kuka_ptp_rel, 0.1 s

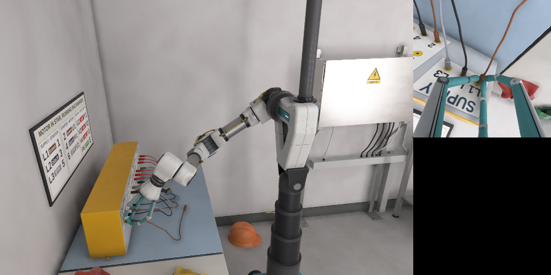R joints 57 6 -75 88 22 -89 -15, 692 93 980, 58 -2 -81, 4 100 0, 6, tips 0 -14 197, 8 5 198, -1 5 196. Torso joints 464. Base. Camera 477 1030 1675, -10 -93 -36, -99 11 -3

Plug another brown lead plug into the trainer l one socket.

PTP_REL {A1 0.17, A2 -0.46, A3 0.08, A4 -0.89, A5 0.02, A6 -0.05, A7 0.25}
GRIP(27.1)
SET_middle({middle_x -1.9, middle_y -0.6, middle_z 0.8})
